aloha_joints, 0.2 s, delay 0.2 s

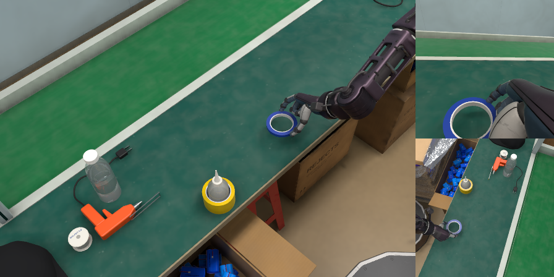R joints 12 88 -48 130 10 -67 154, 406 -374 49, 54 20 -82, 31 -95 -2, 46, tips 13 1 104, 13 80 103, 5 38 53, -8 34 48, -18 35 43. Torso joints 572. Camera 498 317 923, 10 -59 -80, -99 -6 -8
[0.203, 1.531, -0.835, 2.267, 0.175, -1.173, 2.696, 0.57, 0.013, 0.001, 0.104, 0.013, 0.080, 0.103, 0.005, 0.038, 0.053, -0.008, 0.034, 0.048, -0.018, 0.035, 0.043, 0.572]

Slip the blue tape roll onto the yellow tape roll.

[0.429, 1.416, -0.680, 2.305, 0.474, -1.212, 2.237, 0.38, 0.014, 0.022, 0.103, 0.014, 0.058, 0.102, 0.005, 0.038, 0.053, -0.008, 0.036, 0.047, -0.018, 0.035, 0.043, 0.572]
